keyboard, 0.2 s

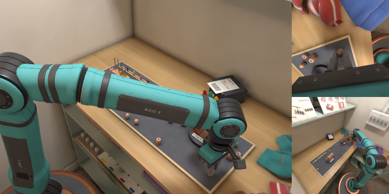R 205 690 450, 0 100 0, -80 0 -60, 17. Camera 1604, 0 66 75, 100 0 0

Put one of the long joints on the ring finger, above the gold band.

> a28 r29 w37 q1 x17
